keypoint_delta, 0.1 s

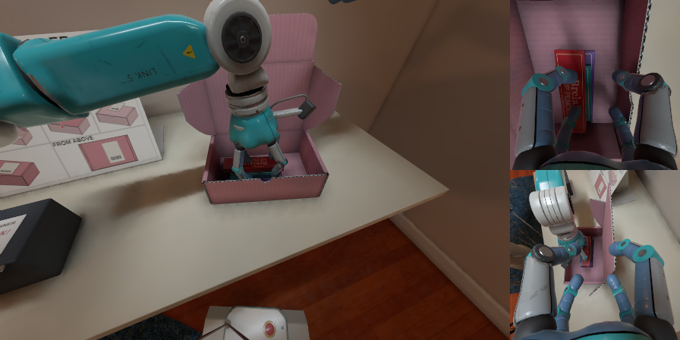R 108 -14 339, -74 67 -8, 44 56 70, 49, tips 0 -31 123, 32 0 123, 0 32 123, -32 0 123. L 4 245 247, 13 99 1, 74 -9 -67, 59, tips 0 36 123, 36 0 123, 0 -36 123, -36 0 123. Base. Head 2 46. Camera 311, -2 72 69, 100 3 0

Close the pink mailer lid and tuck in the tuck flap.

R500500500502502503498497497t500500500i500500500m500499500r500500500 L501501486503500496496501502t500500500i500500500m500500500r499500500
